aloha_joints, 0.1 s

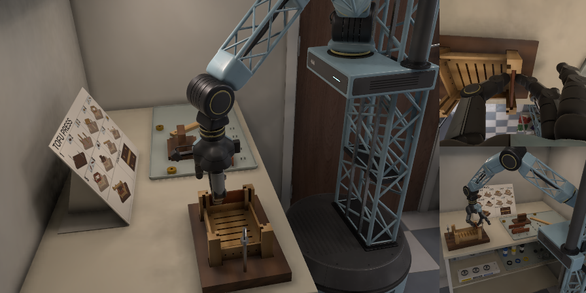R joints -57 54 -27 86 24 50 113, 641 471 101, -1 -8 -100, 1 -100 8, 9, tips 0 -17 175, 30 96 176, 0 15 177, -30 98 176. Torso joints 581. Camera 752 1290 687, -13 -87 -48, -98 18 -4
[-1.002, 0.946, -0.469, 1.493, 0.427, 0.867, 1.971, 0.06, 0.000, -0.017, 0.175, 0.030, 0.096, 0.176, 0.000, 0.015, 0.177, -0.030, 0.098, 0.176, 0.581]

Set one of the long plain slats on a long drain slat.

[-1.003, 0.929, -0.475, 1.498, 0.421, 0.878, 1.971, 0.08, 0.000, -0.019, 0.175, 0.030, 0.115, 0.165, 0.000, 0.017, 0.178, -0.030, 0.113, 0.167, 0.581]
